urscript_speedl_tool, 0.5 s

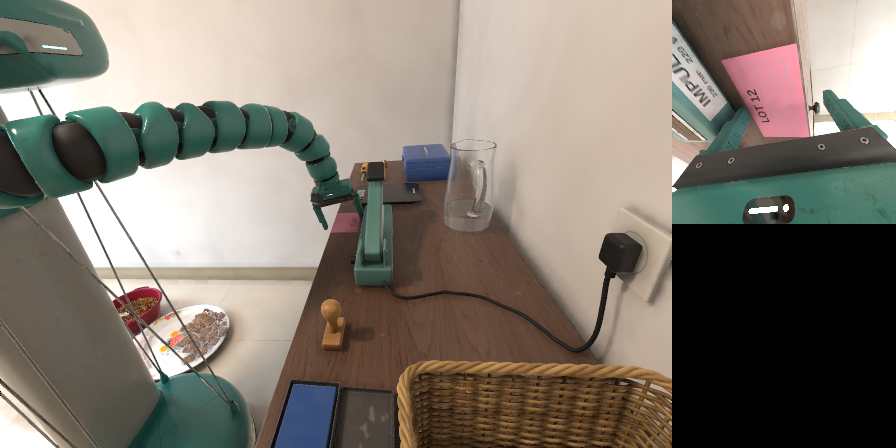R -20 400 832, 23 97 11, -97 21 15, 103. Camera 402, -5 44 90, 99 10 0

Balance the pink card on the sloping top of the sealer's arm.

speedl(in_tool([-0.004, 0.010, -0.022, -0.37, -0.01, 0.06]), a=5)
rq_move(32)
